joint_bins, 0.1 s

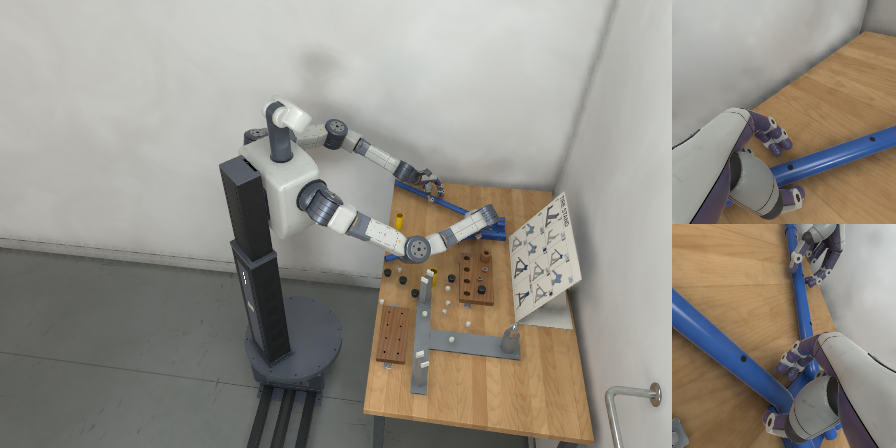R joints 49 40 -28 53 81 -74 -86, 666 -388 829, 24 -8 -97, 30 96 0, 44, tips 15 17 125, 23 76 125, 7 76 125, -10 40 66, -21 39 60. L joints 78 -3 -107 56 41 -44 116, 693 -144 829, 15 -48 -86, -96 -29 0, 44, tips 15 -18 124, 24 -76 125, 6 -76 125, -10 -40 66, -21 -39 60. Torso joints 675. Base. Camera -677 -1368 2425, 41 59 -70, 81 -59 -3

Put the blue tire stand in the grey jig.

128 127 128 127 128 128 127 117 128 128 128 128 128 128 128 128 128 128 128 128 128 128 128 125 128 132 127 125 127 126 116 128 128 128 128 128 128 128 128 128 128 128 128 128 128 128 129 128 128 128
